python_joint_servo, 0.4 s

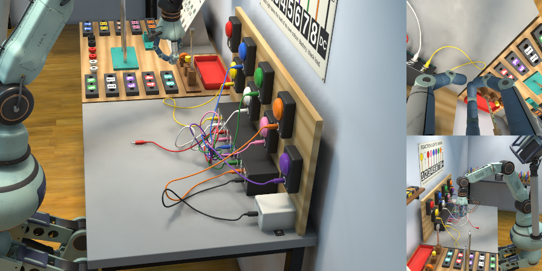R joints -28 16 84 1 66 -73, 452 260 204, -2 12 -99, -18 98 12, 7, tips 0 -23 133, 6 3 138, -5 -2 136. Torso joints 105. Base. Camera 202 -1495 988, 18 84 -52, 98 -19 4
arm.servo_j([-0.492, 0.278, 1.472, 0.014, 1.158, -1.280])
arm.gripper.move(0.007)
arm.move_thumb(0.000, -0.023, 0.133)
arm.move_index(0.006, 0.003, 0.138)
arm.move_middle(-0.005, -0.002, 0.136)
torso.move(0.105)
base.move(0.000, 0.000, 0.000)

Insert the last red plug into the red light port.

arm.servo_j([-0.470, 0.253, 1.533, 0.022, 1.127, -1.347])
arm.gripper.move(0.027)
arm.move_thumb(0.000, -0.022, 0.133)
arm.move_index(0.021, 0.012, 0.134)
arm.move_middle(-0.021, 0.011, 0.134)
